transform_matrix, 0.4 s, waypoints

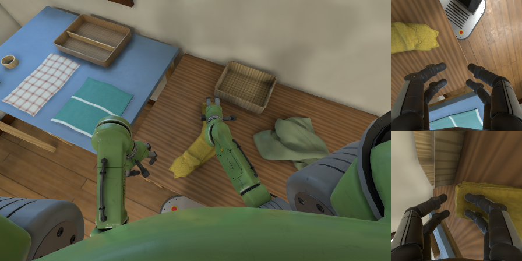R 536 -144 45, 81 -10 -58, -57 7 -82, 32, tips 18 -25 146, 18 23 146, -18 23 146, -18 -23 146. L 282 158 141, 0 0 -100, -51 86 0, 40, tips 18 28 147, 18 -28 146, -18 -28 146, -18 27 147. Base. Head -8 66. Camera 90 -8 800, 40 -6 -91, -14 -99 0
right matrix: -0.123 -0.571 0.812 0.536 -0.992 0.072 -0.100 -0.144 -0.001 -0.818 -0.576 0.045; gripper: 0.032; thumb: 0.018 -0.025 0.146; index: 0.018 0.023 0.146; middle: -0.018 0.023 0.146; ring: -0.018 -0.023 0.146
left matrix: -0.859 -0.512 -0.003 0.282 -0.512 0.859 -0.002 0.158 0.003 0.000 -1.000 0.141; gripper: 0.040; thumb: 0.018 0.028 0.147; index: 0.018 -0.028 0.146; middle: -0.018 -0.028 0.146; ring: -0.018 0.027 0.147
base: 0.000 0.000 0.000
head: -0.140 1.152

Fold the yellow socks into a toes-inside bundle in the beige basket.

right matrix: -0.122 -0.575 0.809 0.536 -0.992 0.076 -0.096 -0.144 -0.006 -0.815 -0.580 0.047; gripper: 0.035; thumb: 0.018 -0.025 0.147; index: 0.018 0.025 0.147; middle: -0.018 0.026 0.147; ring: -0.018 -0.026 0.147
left matrix: -0.858 -0.513 -0.003 0.282 -0.513 0.858 -0.003 0.158 0.004 0.000 -1.000 0.140; thumb: 0.018 0.028 0.146; index: 0.018 -0.028 0.147; middle: -0.018 -0.028 0.147; ring: -0.018 0.028 0.147
base: 0.000 0.000 -0.001
